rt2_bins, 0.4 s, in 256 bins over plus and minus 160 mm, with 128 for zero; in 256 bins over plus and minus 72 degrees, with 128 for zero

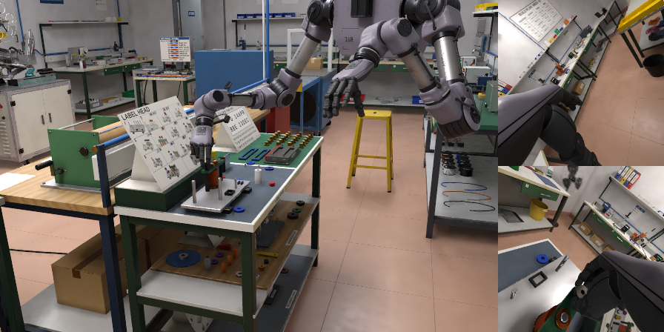R 494 -352 934, 2 3 -100, 68 74 3, 19, tips 16 32 124, 22 65 125, 5 68 124, -12 41 59, -27 38 54. L 438 231 1195, 13 16 -98, -99 11 -12, 96, tips 15 12 123, 26 -105 124, 5 -106 125, -16 -106 122, -40 -102 103. Base. Camera 1345 1000 1424, -58 -76 -30, -79 62 -2

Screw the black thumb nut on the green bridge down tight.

0 128 129 129 128 128 41 244 127 126 129 128 129 128 128 129 128 128 129 126 128 129 126 128 128 128 128 128 128 0 128 128 128 128 128 128 128 128 128 128 128 128 128 128 128 128 128 128
